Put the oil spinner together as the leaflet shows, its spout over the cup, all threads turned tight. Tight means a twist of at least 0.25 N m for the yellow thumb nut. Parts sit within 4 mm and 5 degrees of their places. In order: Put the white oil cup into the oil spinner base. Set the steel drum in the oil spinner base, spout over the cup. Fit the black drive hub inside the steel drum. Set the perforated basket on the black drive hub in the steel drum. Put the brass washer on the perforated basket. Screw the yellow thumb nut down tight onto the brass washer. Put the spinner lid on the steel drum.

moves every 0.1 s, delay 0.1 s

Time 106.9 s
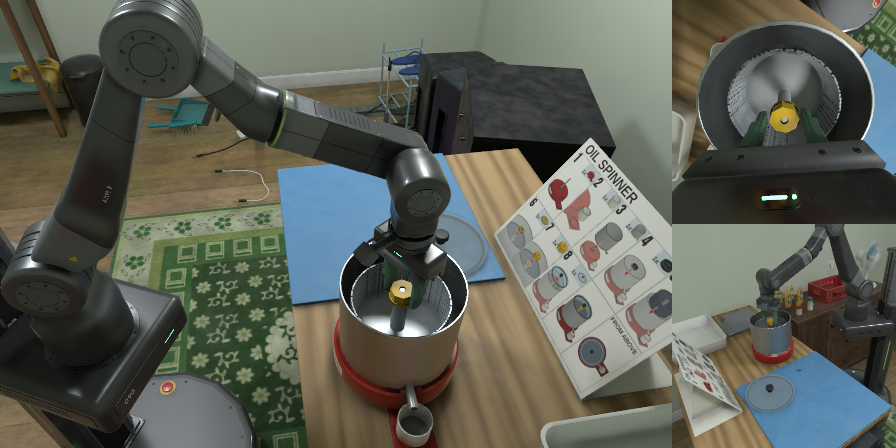C545 R527666382500600500427500569047e448560389

R498500500500471500500
R499500500500490499500
hold
R499501499500500500460
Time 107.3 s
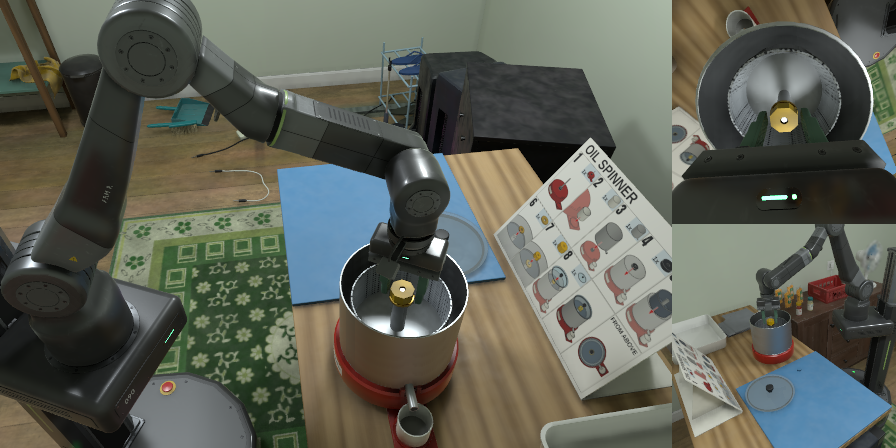C545 R527666382500600500408500538047e448560389

R499501500500500500460
R499500500500500500460
R499500499500500500463
hold
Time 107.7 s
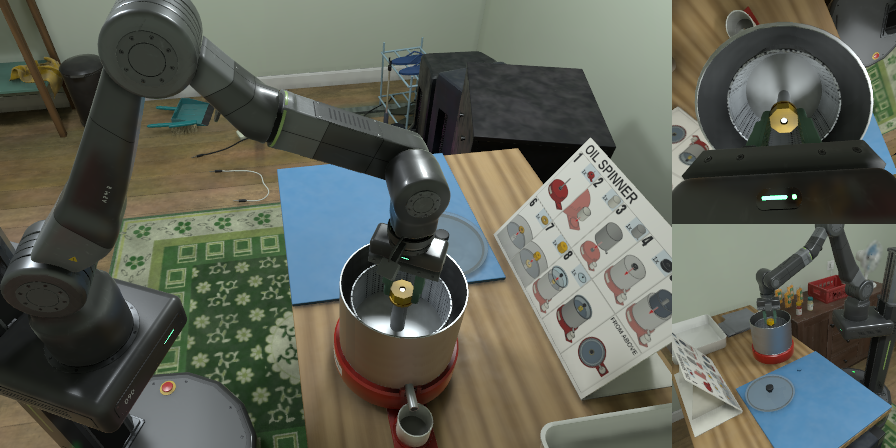C545 R527666382500600500407500538036e448560389

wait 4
R499500500500522500500
R499500500500544500500
R499500499500551500500
R499500499499551500500
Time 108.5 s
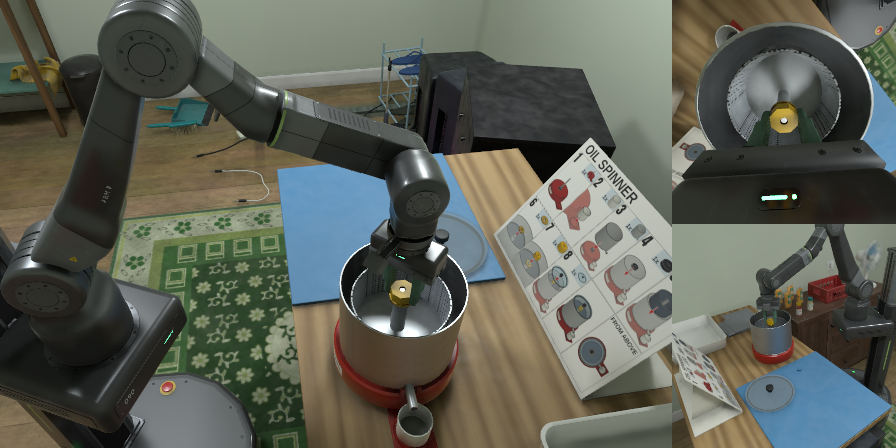C545 R527666382500600500425500566036e448560389

R499500499499551500500
R499500499500551500500
R499500499500551500500
R499500499500551500500
